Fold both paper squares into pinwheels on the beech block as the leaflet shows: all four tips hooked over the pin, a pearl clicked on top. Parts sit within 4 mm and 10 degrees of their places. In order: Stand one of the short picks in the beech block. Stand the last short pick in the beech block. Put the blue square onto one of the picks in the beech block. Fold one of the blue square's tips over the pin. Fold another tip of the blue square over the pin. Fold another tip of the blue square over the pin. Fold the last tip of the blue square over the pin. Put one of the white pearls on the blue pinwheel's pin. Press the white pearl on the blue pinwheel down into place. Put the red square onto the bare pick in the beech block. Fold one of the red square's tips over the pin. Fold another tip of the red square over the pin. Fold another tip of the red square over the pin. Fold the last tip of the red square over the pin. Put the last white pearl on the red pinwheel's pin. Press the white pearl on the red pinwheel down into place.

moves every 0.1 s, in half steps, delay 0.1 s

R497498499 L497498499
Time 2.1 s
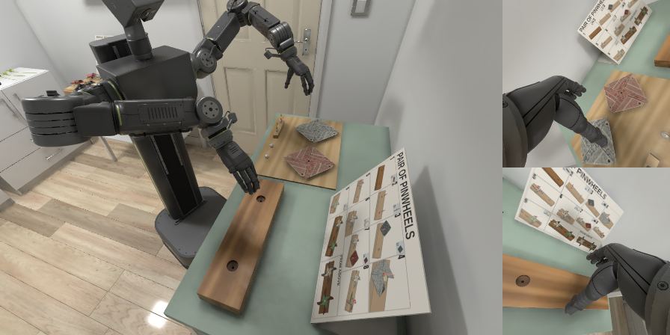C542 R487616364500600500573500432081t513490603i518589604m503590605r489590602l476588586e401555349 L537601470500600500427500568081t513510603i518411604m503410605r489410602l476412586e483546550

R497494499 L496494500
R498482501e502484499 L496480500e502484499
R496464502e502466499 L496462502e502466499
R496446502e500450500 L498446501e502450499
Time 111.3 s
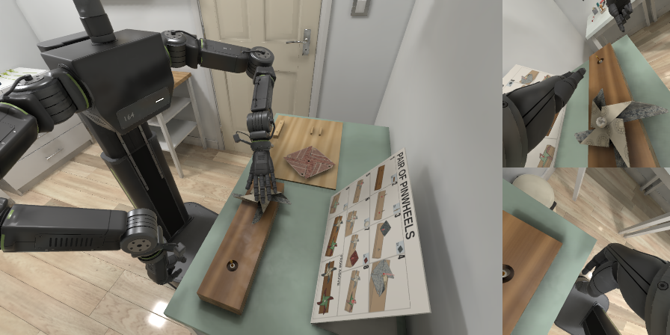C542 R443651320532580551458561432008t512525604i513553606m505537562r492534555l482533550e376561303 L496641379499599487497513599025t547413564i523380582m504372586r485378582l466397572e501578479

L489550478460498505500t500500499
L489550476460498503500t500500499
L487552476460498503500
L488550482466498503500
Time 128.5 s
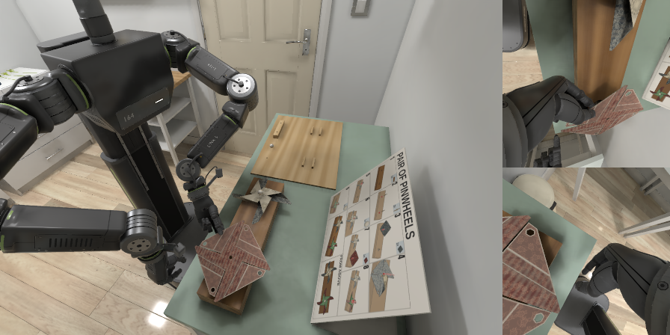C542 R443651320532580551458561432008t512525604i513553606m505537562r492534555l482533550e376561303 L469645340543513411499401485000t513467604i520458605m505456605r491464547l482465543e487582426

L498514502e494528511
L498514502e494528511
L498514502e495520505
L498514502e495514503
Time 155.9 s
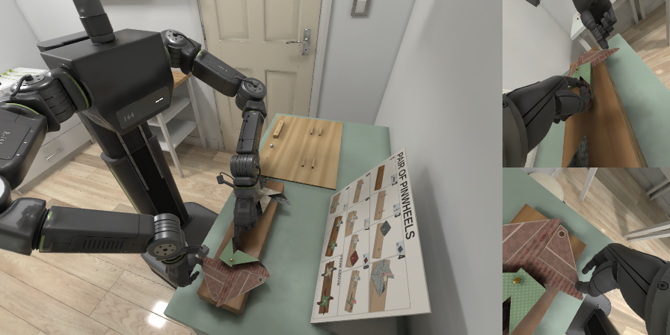C542 R454657321528580553462560430008t513525605i513554605m505537562r492534555l482533550e388564304 L483657350499600497505503600000t528435580i524407602m505466554r492468549l482469546e492593446

R523502511m500500501 L498508502
R516490509 Li500501500
R509480504 L498504502
R505476503 L498504502
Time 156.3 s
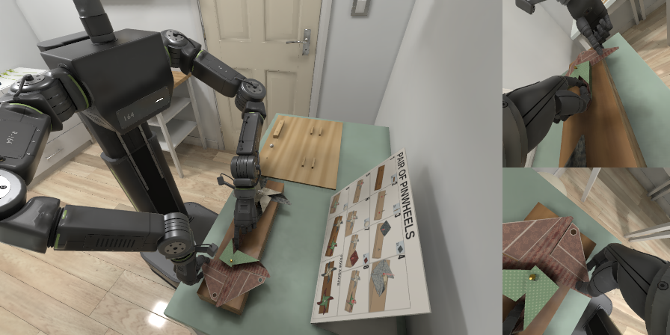C542 R458656322528580553462560430008t513525605i513554605m505537563r492534555l482533550e393565306 L483658349499600496505504600000t528435580i524406601m505466554r492468549l482469546e492594446

R505478503 Li500503501
R511480504
R515484505i500498500
R516488507
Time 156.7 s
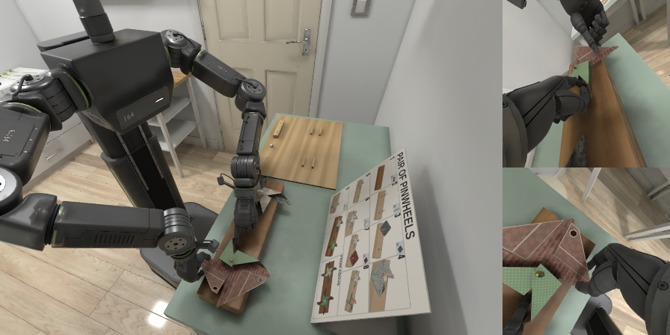C542 R459653322528580553462560430010t512525605i513557606m505537563r492534555l482533550e393564306 L483658349499600495505505600000t528435580i524406601m505466554r492468549l482469546e492594446

R512492508i500495499 Li500503502
Li500504502
R500496502i501493499
R482494482498500500500i501492498 Li500504502
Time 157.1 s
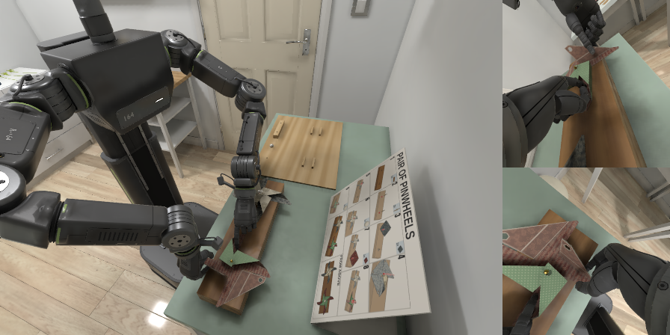C542 R461652323528580553462560430010t512525605i512557606m505537563r492534555l482533550e394563306 L483658349499600495505505600000t528435580i524406602m505466554r492468549l482469546e492594446

R462492457497500503500
R457494442495500503500e463488490
R468498437i500499500e474494493 Li500505501
R490504435i499503501e496498499
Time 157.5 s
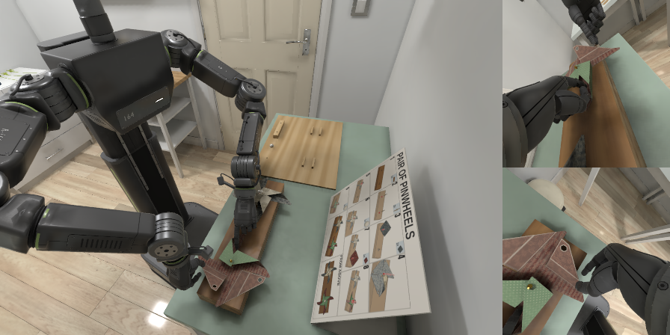C542 R456651315527581552462558428006t512525605i513550604m505537563r492534555l482533550e389562305 L483658349499600495505505600000t528435580i524407602m505466554r492468549l482469546e492594446

R512510434e517512504
R536516433498500500500
R551518442
R545504480505500497500i500501500 Li499505502
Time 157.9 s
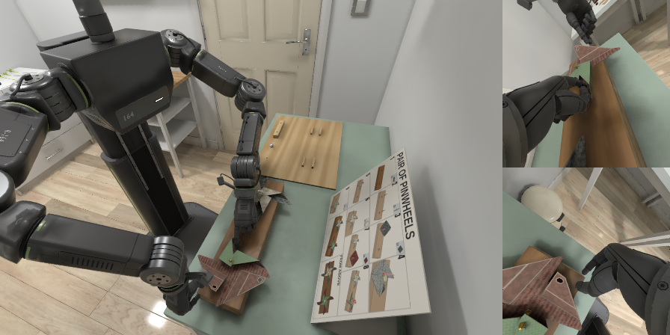C542 R459654303527582552461558428008t512525605i513553605m505537563r492534555l482533550e391563305 L483658349499600496505505600000t528435580i525407601m505466554r492468549l482469546e491594446

R529484518513500493500
R516474535516500490500
R509476533516500490500
R510482526516500490500
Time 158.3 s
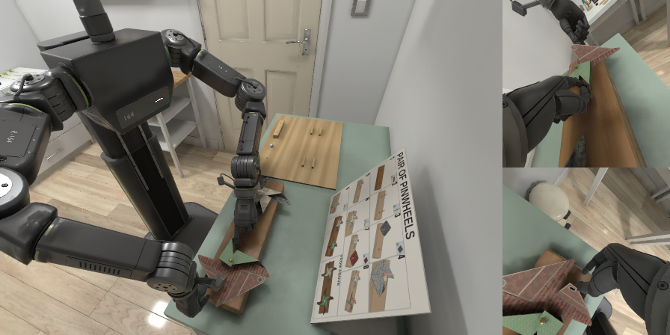C542 R464652305530576557464565433008t512525605i513553605m505537563r492534555l482533550e394565306 L483658349499600495505505600000t528435580i524407601m505466554r492468549l482469546e491594446

R509486525516500490500 Li499506502
R512488526514500491500
R512492528513500493500
R515504530509500496500
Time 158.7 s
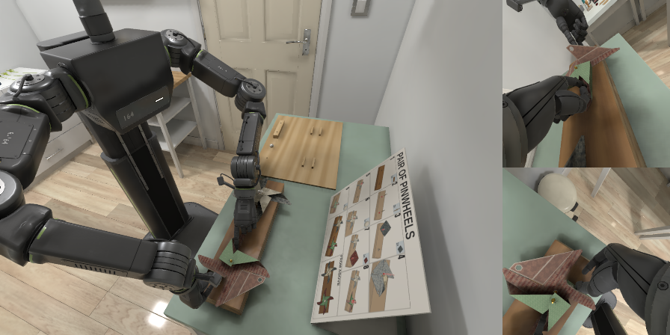C542 R466649309534569564468573439008t512525604i513554605m505537563r492534555l482533550e392566306 L483658349499600495505505600000t528435580i524407602m505466554r492468549l482469546e491594446

R515514531507500496500
R515518530
R512514526
R509508521 Li499506503
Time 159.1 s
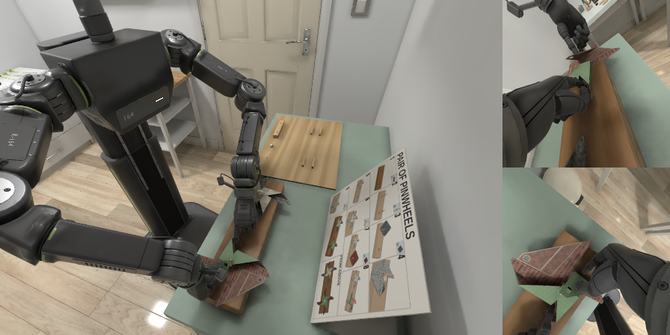C542 R469652315535565567469576443008t512525604i513554605m505537563r492534555l482533550e394568307 L483658349499600495505505600000t528435580i524407602m505466554r492468549l482469546e491594446

R506502519496500501500
R506496517493500504500
R507492515489500506500 Li499507502
R506494511485500507500 Li499508502
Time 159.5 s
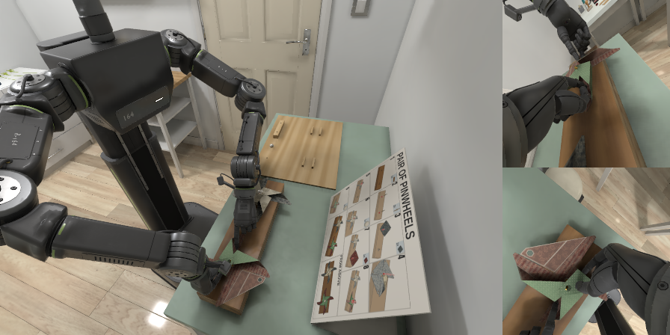C542 R470652317534568565468574440008t512525604i513554605m505537563r492534555l482533550e396568307 L483658349499600495505505600000t528435580i524408603m505466554r492468549l482469546e491594446

R505496511484500510500
R504500507484500510500 Li500505501
R501504506483500508500
R498508500483500508500i500498500
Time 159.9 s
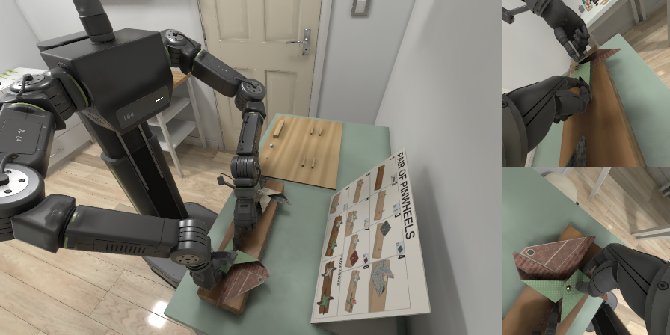C542 R471652318530575558464566434009t512525605i513555605m505537563r492534555l482533550e399566308 L483658349499600495505505600000t528435580i524408602m505466554r492468549l482469546e491594446

R497510497485500507500e524492509
R497508497
R498504498495500503500
Ri500501500
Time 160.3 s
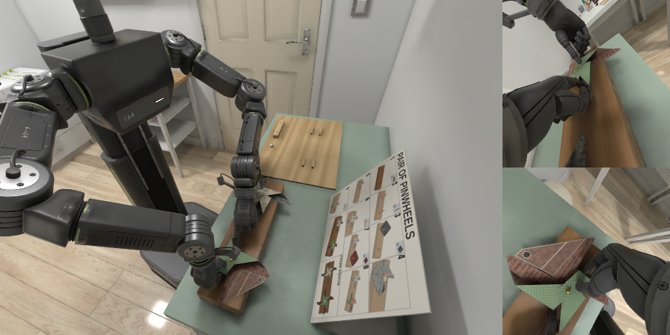C542 R470654317527581552462559429008t512524605i513553605m505537563r492534555l482533550e403564309 L483658349499600495505505600000t528435580i524408602m505466554r492468549l482469546e492595446

Rt501501500i500501500 Li500505502
hold
hold
R496498499502500498500t501499500i500502500 L499494504
R491496496503500497500 L499484504
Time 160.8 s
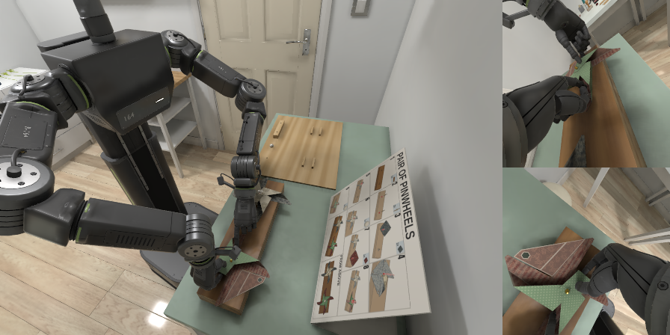C542 R470654317527581552462558428009t513524605i513554605m505537563r492534555l482533550e403564309 L483658349499600495505505600000t528435580i524408602m505466554r492468549l482469546e492594446

R476488501 L502468510
R461482511502500500500 L506458517i500501500
R456482534t499500500 L512456528i500497499
R461488556 L516460535i500496498
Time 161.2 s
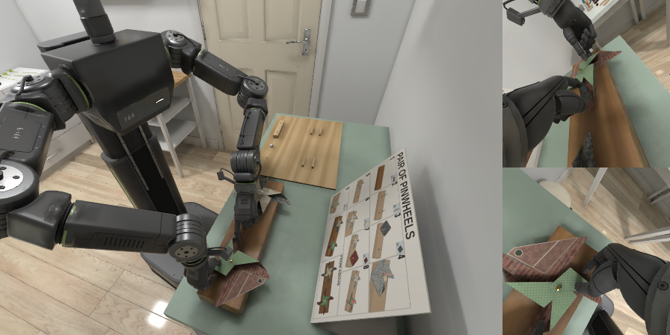C542 R465651318528580553462560430010t513523605i513556605m505537563r492534555l482533550e397562307 L484652352500600496505504600000t528435580i524412603m505466554r492468549l482469546e494591449

R475494565 L516472537i500496499
R491498563 L515482531
R509498559 L508492519
R519500559
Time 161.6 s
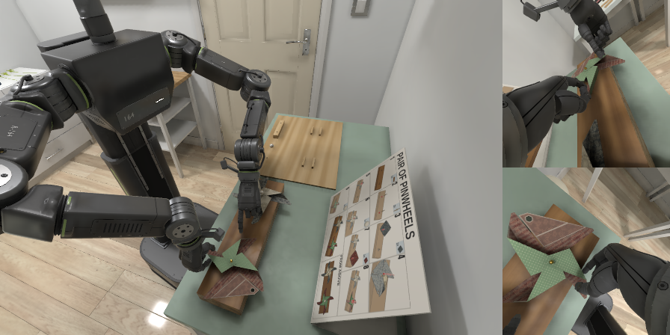C542 R462651330528580553462560430011t512523605i513556605m505537563r492534555l482533550e397561307 L487648357499600497505503600000t528435580i524407602m505466554r492468549l482469546e497589454

R528500555 L499498504
R535500548
R537500537
R535498529
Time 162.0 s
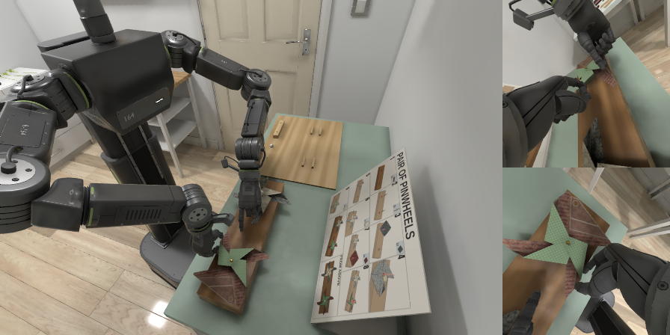C542 R468651338528580553462560430011t512523605i513556605m505537563r492534555l482533550e405562310 L487648357499600497505503600000t528435580i524407602m505466554r492468549l482469546e497589455

R529498520
R523498513
R514500507
R505498505
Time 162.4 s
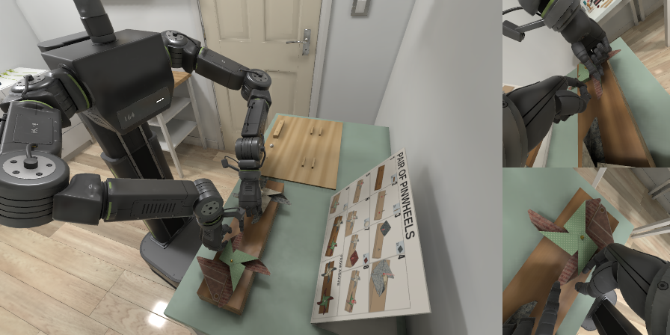C542 R473651341528580553462560430011t512523605i513556605m505537563r492534555l482533550e408563312 L487648357499600497505503600000t528435580i524407602m505466554r492468549l482469546e497589455

R490494510e498492498
R472490510e488486492
R441488491500502500500 Le501494496
R415490466500504500500 L498500498
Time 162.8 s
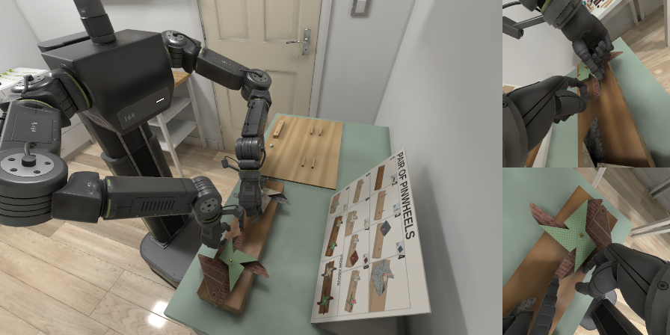C542 R469650341528580553462560430011t512523605i513556605m505537563r492534555l482533550e406561311 L487648358499600497505503600000t528435580i524407602m505466554r492468549l482469546e497589455

R400494444500504500500 L493504485
R401498434500504500500e392500464 L488512472
R428508415500504500500e407514475 L482520465
R459516407e438522487 L483526469
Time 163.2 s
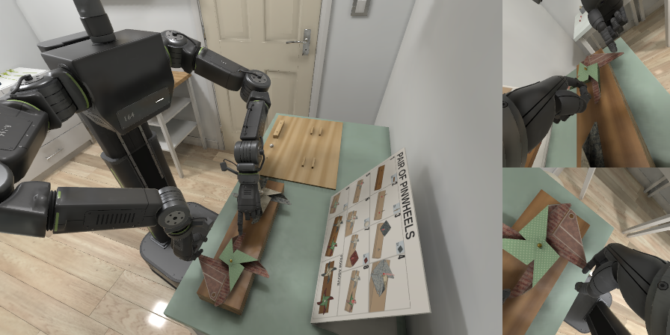C542 R453650329530580552461560431011t512523605i513556605m505537563r492534555l482533550e388560304 L485650353499600497505503600000t528435580i524407602m505466554r492468549l482469546e495590450

R485516430 L485528477
R495508466 L491526486
L495518495
hold
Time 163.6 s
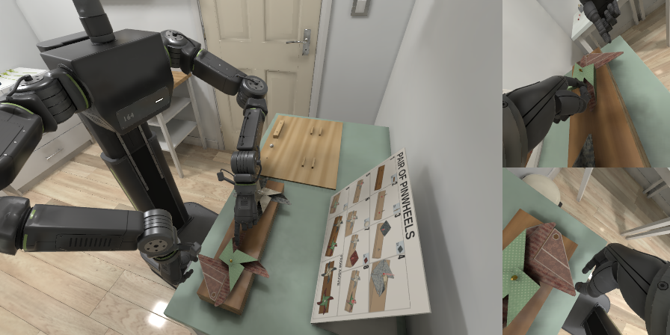C542 R451652320530580552460561431011t512523605i513556605m505537563r492534555l482533550e384562303 L483654350499600497505503600000t528435580i524407602m505466554r492468549l482469546e493592447

L498500502
hold
hold
R509516504500498500500t500502500i500498500 L496504501500500498500
R518532508 L492510502
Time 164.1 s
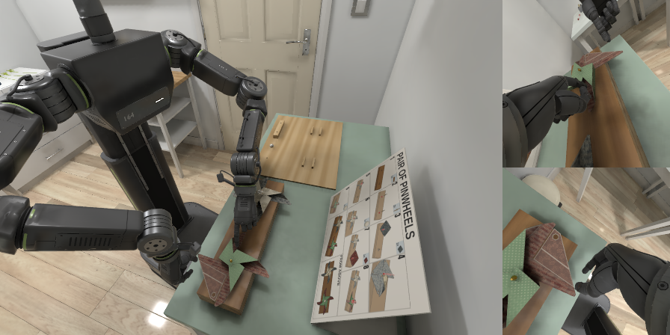C542 R451652320530580552460560431011t512523605i513555605m505537563r492534555l482533550e384562304 L483655349499600497505503600000t528435580i524407602m505466554r492468549l482469546e493593446

R525534511t500501500 L493516504
R525526511 L497516503
R525512513 L498512502
R523502513 L498508502
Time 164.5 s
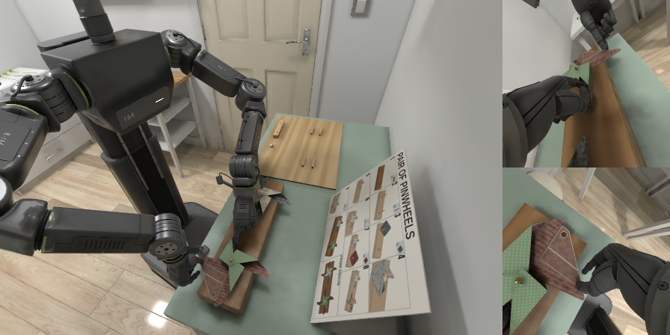C542 R455658321529580553461560431008t513525605i513554606m505537563r492534555l482533550e390566305 L482658349500600497505503600000t528435580i524407602m505466554r492468549l482469546e492594446

R519490510
R510480506 L498504502500502500500
R507476503 L498504502i500501500
R507478503
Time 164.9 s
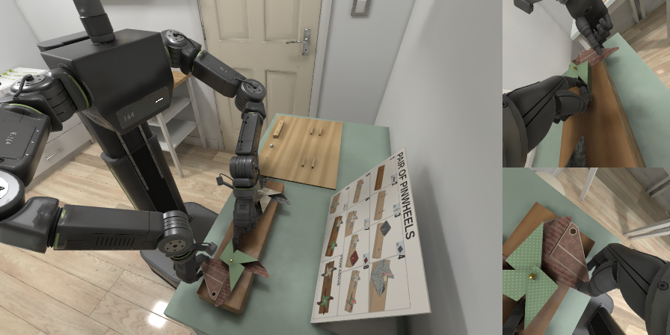C542 R458656323530580552460560431009t513525605i513554606m505537563r492534555l482533550e392565306 L482658349500600496505504600000t528435580i524406602m505466554r492468549l482469546e491594446

R509482504 Li501502500
R513484505i500498499 Li501503501
R514488507i500497499
R510492508i500496499
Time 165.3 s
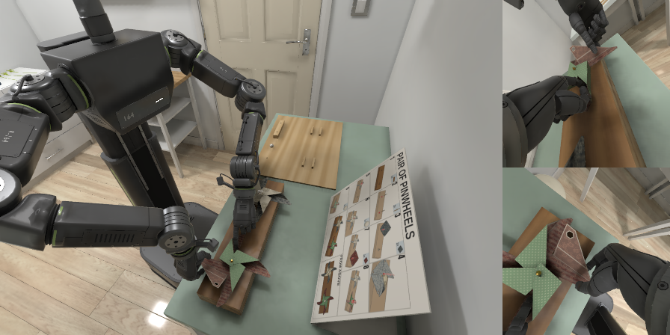C542 R460653323530580552460560431010t513525605i512557606m505537563r492534555l482533550e393564306 L482658349500600495506505600000t528435580i524406601m505466554r492468549l482469546e491594446

R506494507
R498496500i500495499 Li501504502
R479494480498500500500
R461492455497500503500i500496499 Li500505502
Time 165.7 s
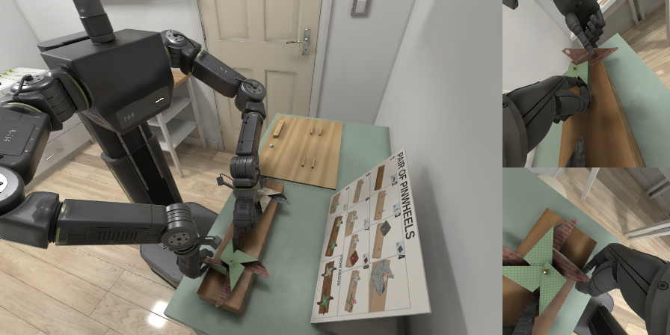C542 R460652323530580552461560431008t513525605i513554605m505537563r492534555l482533550e392564305 L482658349500600495506505600000t528435580i525406601m505466554r492468549l482469546e491594446

R457494442495500503500
R466498438i500501500e474492493
R486504436497500503500i500502501 Li500505502
R510510432
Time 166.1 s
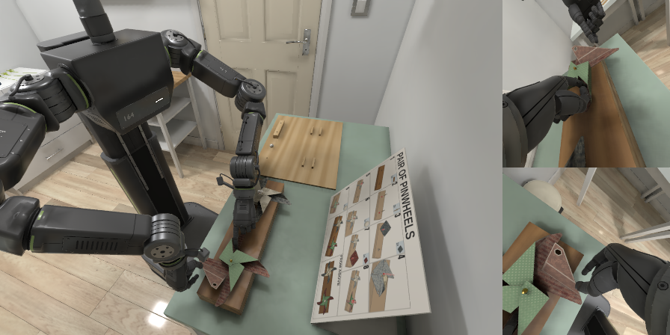C542 R454652313528581551460558429007t513525605i513552605m505537563r492534555l482533550e387562304 L482658349500600495506505600000t528435580i524407602m505466554r492468549l482469546e491595446

R536516433 Li500505502
R552518439500500498500
R544502478505500495500
R529482518512500491500 Li500506502
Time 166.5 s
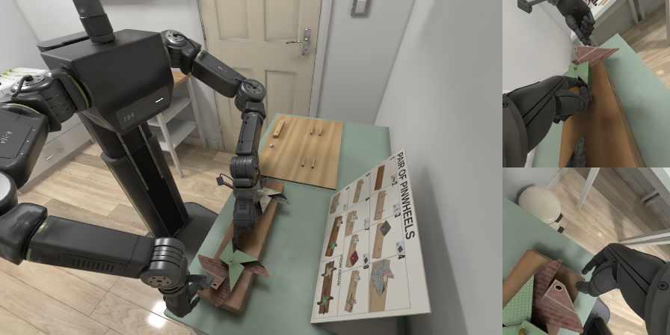C542 R460655301528581551460558429008t513525605i513554606m505537563r492534555l482533550e393566306 L482658349500600495506505600000t528435580i524407602m505466554r492468549l482469546e492595446

R514472536516500490500
R509472531518500490500
R508480525516500490500 L499504504
R511486522514500491500
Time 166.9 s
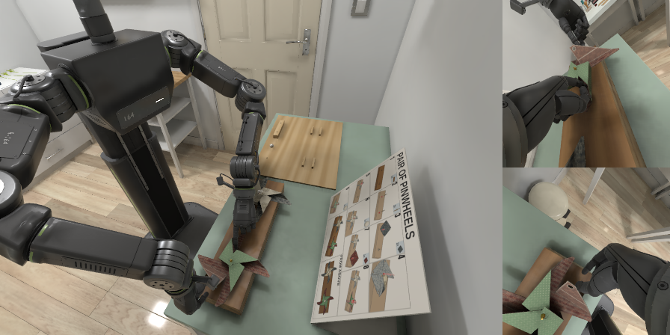C542 R463650306532574559463567435008t513525605i513554606m505537563r492534555l482533550e391565305 L482658349500600495506505600000t528435580i524407602m505466554r492468549l482469546e492595446

R511490524514500491500 Li500506501
R514492526515500493500
R515502530511500494500
R516512533509500496500 Li500507502
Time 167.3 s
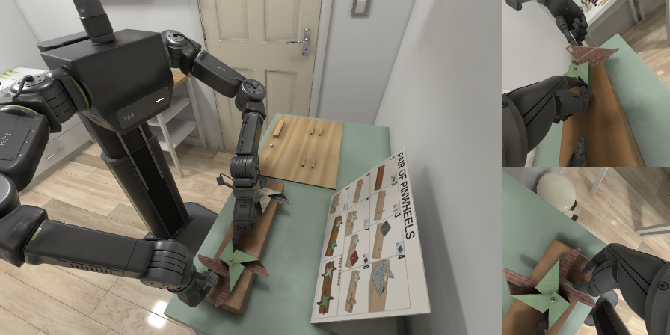C542 R465649310536568564467574441008t513525605i513554606m505537563r492534555l482533550e390566305 L482658349500600495506505600000t528435580i524407601m505466554r492468549l482469546e492595446

R516518533505500497500 Li500505502
R512518528
R511510522
R508504519496500501500 Li499507503
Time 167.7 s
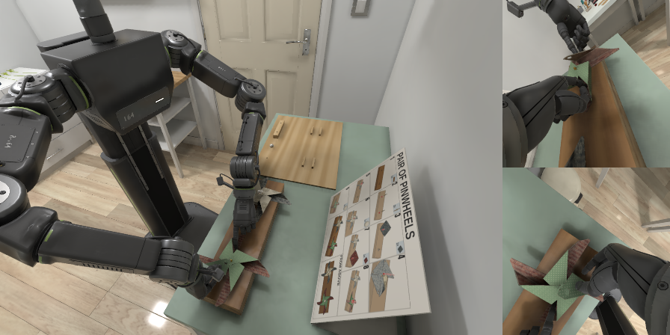C542 R468652315537564567468577444008t513525605i513554606m505537563r492534555l482533550e393569306 L482658349500600495506505600000t528435580i525407601m505466554r492468549l482469546e492595446

R507498515493500504500
R505494513489500506500
R505494511485500507500
R505496511484500510500e530484508
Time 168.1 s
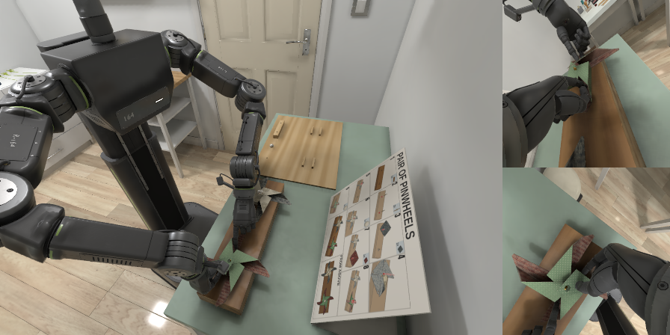C542 R470652317536567565467574442008t513525605i513554606m505537563r492534555l482533550e395568307 L482658349500600495506505600000t528435580i524408602m505466554r492468549l482469546e492595446

R504500509484500510500e533484509
R501504506484500510500i499500499
R498508500483500508500
R495508495485500507500
